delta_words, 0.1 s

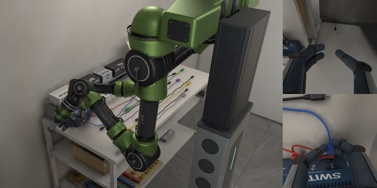R -266 951 1305, -6 100 0, -58 -3 -81, 7, tips 0 -13 144, 12 9 146, -12 14 146. L -329 792 1011, -35 90 25, -58 0 -82, 24, tips 0 21 145, 12 -20 147, -12 -20 147. Base. Camera 1764, 2 51 86, 100 -3 0

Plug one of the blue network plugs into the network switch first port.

R right 4 down 1 near 2 tipaway 0 close 7t500518492i500486494m500483494 L right 0 open 1t500500500i500500500m500500500 B500500500
